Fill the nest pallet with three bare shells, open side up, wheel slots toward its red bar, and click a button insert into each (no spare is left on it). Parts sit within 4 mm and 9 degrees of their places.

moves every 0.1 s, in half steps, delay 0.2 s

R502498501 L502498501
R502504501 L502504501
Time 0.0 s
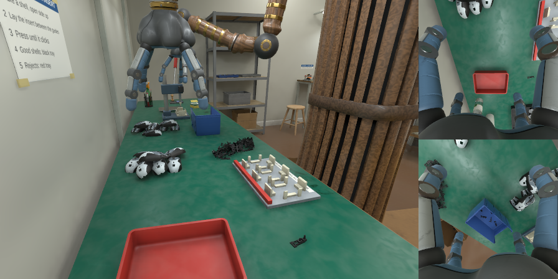C520 R467519524494599491479507597195t500390679i609500679m500609679r391500679e567482504 L475518383495599512561493579195t500610679i610500679m500390679r390500679e560436309

R502518501e496518501 L502518501e497518503
R504536499e496536501 L504534501e497536501
R504546499e498544499 L502544501e497546501
R502546501e498542499 L501546498e499544504
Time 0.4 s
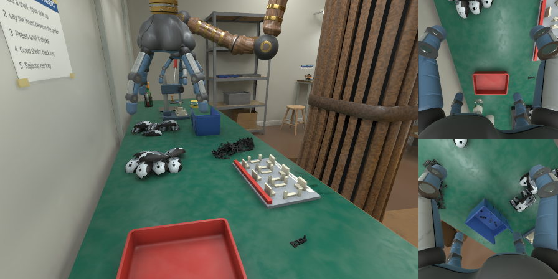C520 R467522524494599491479507597195t500390679i609500679m500609679r391500679e567484504 L475521383496599513561493579195t500610679i610500679m500390679r390500679e560438309

R502544501e496540501 L503546499e499542504
R502534501e494540500 L504534501e496538501
R502518501e491532501 L504518501e494528498
hold
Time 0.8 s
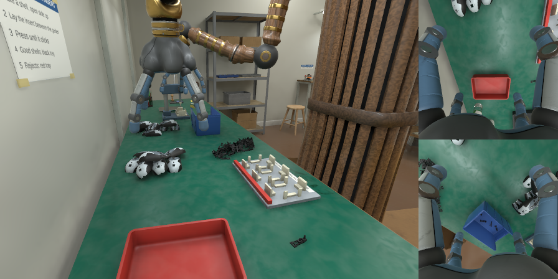C520 R467533523495599491479507597195t500390679i609500679m500609679r391500679e567493504 L475531383496599513561493579195t500610679i610500679m500390679r390500679e560448310

hold
L502498501
hold
hold
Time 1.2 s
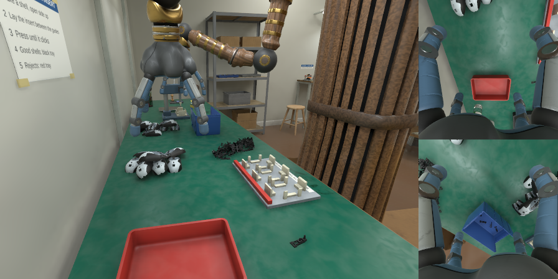C520 R467534524494599491479507597195t500390679i609500679m500609679r391500679e567498504 L475533383495599512561493579195t500610679i610500679m500390679r390500679e560451309

Li503500499r497500499
Li513500495r487500495
Li523500489r477500489
Li529500483r471500483
Li523500484r477500484
Li512500490r488500490
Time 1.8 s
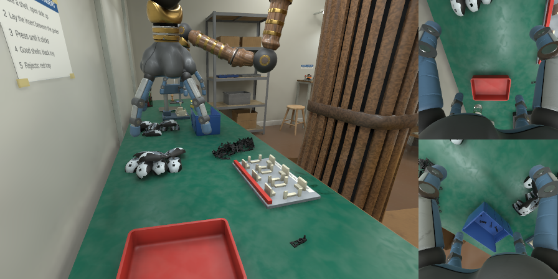C520 R467534524494599491479507597195t500390679i609500679m500609679r391500679e567498504 L475533383496599512561493579195t500610679i622500674m500390679r378500674e560451309

Li505500495r495500495
Li505500496r495500496
Li505500496r495500496
Ri503500499r497500499
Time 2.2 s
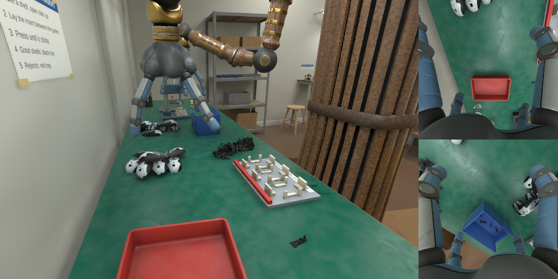C520 R467534524494599491479507597195t500390679i609500679m500609679r391500679e567498504 L475533383495599512561493579195t500610679i641500662m500390679r359500662e560451309

Ri513500494r487500494 Li503500497r497500497
Ri523500489r477500489
Ri526500486r474500486
Ri521500486r479500486
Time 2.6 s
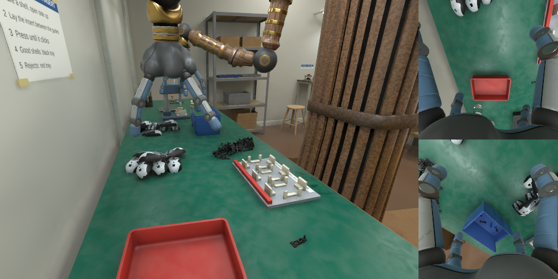C520 R467534524494599491479507597195t500390679i613500677m500609679r387500677e567498504 L475533383496599512561493579195t500610679i645500658m500390679r355500658e560451309

Ri514500489r486500489
Ri505500495r495500495
Ri508500493r492500493
Ri506500495r494500495
